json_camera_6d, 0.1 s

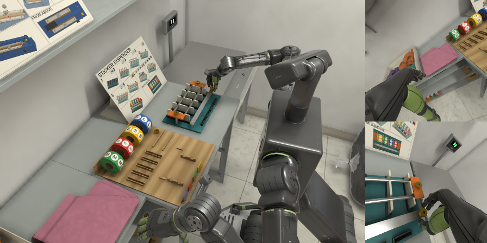R 164 -189 1589, 1 74 68, -39 -62 68, 30, tips 15 24 124, 24 70 126, 6 69 125, -10 40 64, -22 39 59. L -49 310 802, 1 73 68, 95 21 -23, 96, tips 15 12 123, 21 -106 124, 4 -106 125, -13 -107 122, -28 -104 102. Base. Camera 1792, 0 -73 -68
{"right": {"position": [0.164, -0.189, 1.589], "rotation": [-0.919, 0.276, -0.282, -0.394, -0.616, 0.682], "gripper": 0.030, "thumb": [0.015, 0.024, 0.124], "index": [0.024, 0.070, 0.126], "middle": [0.006, 0.069, 0.125], "ring": [-0.010, 0.040, 0.064], "little": [-0.022, 0.039, 0.059]}, "left": {"position": [-0.049, 0.310, 0.802], "rotation": [0.311, -0.648, 0.696, 0.950, 0.205, -0.234], "gripper": 0.096, "thumb": [0.015, 0.012, 0.123], "index": [0.021, -0.106, 0.124], "middle": [0.004, -0.106, 0.125], "ring": [-0.013, -0.107, 0.122], "little": [-0.028, -0.104, 0.102]}, "base": [0.000, 0.000, 0.000]}

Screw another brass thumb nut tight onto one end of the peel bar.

{"right": {"position": [0.165, -0.192, 1.588], "rotation": [-0.679, 0.502, -0.536, -0.734, -0.458, 0.501], "gripper": 0.031, "thumb": [0.015, 0.024, 0.124], "index": [0.024, 0.070, 0.126], "middle": [0.006, 0.070, 0.125], "ring": [-0.010, 0.040, 0.065], "little": [-0.021, 0.039, 0.059]}, "left": {"position": [-0.049, 0.309, 0.802], "rotation": [0.311, -0.647, 0.696, 0.950, 0.205, -0.233], "gripper": 0.096, "thumb": [0.015, 0.012, 0.123], "index": [0.021, -0.106, 0.124], "middle": [0.004, -0.106, 0.125], "ring": [-0.013, -0.107, 0.122], "little": [-0.028, -0.104, 0.102]}, "base": [0.000, 0.000, 0.000]}
